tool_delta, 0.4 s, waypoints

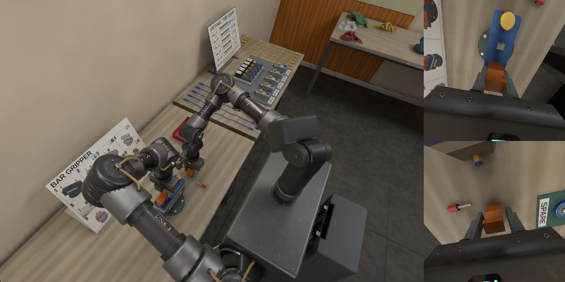R -10 1052 676, 0 100 0, -88 0 48, 48. L -109 934 493, 0 100 0, 88 0 -47, 30. Base. Camera 1886, 7 76 64, 100 -9 0

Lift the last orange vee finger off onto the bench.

R500500484500500498500 L500500480500500499492 B500500500
